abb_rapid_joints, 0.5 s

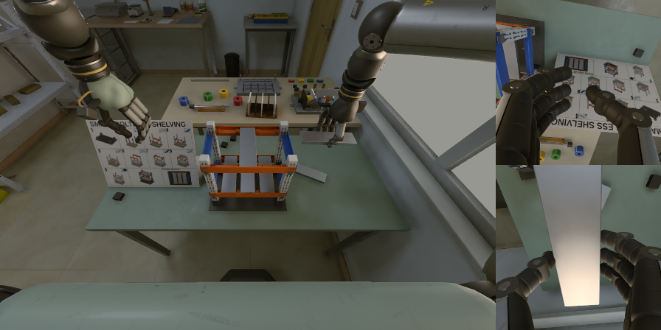R joints 126 38 -125 94 -76 26 143, 569 -279 1023, 1 0 -100, 100 -5 1, 49, tips 0 -35 145, 23 31 147, 0 32 146, -23 32 147. L joints 152 43 -136 110 -79 39 57, 474 301 1122, 0 1 -100, -6 100 1, 17, tips 0 18 145, 23 -17 146, 0 -16 146, -23 -16 147. Torso joints 698. Base. Head 0 52. Camera 130 0 1418, 62 0 -79, 0 -100 0
T_ROB_R: MoveAbsJ [126.2,38.1,-125.4,93.5,-76.3,26.5,143.1], vmax, fine, tool0;
T_ROB_R: g_MoveTo 49.2;
T_ROB_R: Set_thumb [0.0,-35.4,144.6];
T_ROB_R: Set_index [23.0,31.5,146.8];
T_ROB_R: Set_middle [0.0,31.5,146.5];
T_ROB_R: Set_ring [-23.0,31.5,146.8];
T_ROB_L: MoveAbsJ [151.6,42.9,-135.9,110.3,-78.8,38.6,57.0], vmax, fine, tool0;
T_ROB_L: g_MoveTo 16.6;
T_ROB_L: Set_thumb [0.0,18.1,144.7];
T_ROB_L: Set_index [23.0,-16.5,146.1];
T_ROB_L: Set_middle [0.0,-16.3,146.4];
T_ROB_L: Set_ring [-23.0,-16.3,146.7];
Set_torso [698.4];
Set_base [0.0,0.0,0.0];
Set_head [-0.1,51.6];

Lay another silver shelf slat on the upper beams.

T_ROB_R: MoveAbsJ [135.4,24.6,-124.6,94.8,-74.0,39.3,123.9], vmax, fine, tool0;
T_ROB_R: g_MoveTo 33.8;
T_ROB_R: Set_thumb [0.0,-12.2,138.5];
T_ROB_R: Set_index [23.0,17.4,143.8];
T_ROB_R: Set_middle [0.0,18.0,143.5];
T_ROB_R: Set_ring [-23.0,17.5,143.8];
T_ROB_L: MoveAbsJ [151.6,43.2,-135.9,110.2,-78.7,38.7,56.8], vmax, fine, tool0;
T_ROB_L: g_MoveTo 16.1;
T_ROB_L: Set_thumb [0.0,18.2,144.7];
T_ROB_L: Set_index [23.0,-16.3,146.1];
T_ROB_L: Set_middle [0.0,-16.1,146.4];
T_ROB_L: Set_ring [-23.0,-16.2,146.8];
Set_base [0.1,0.1,0.0];
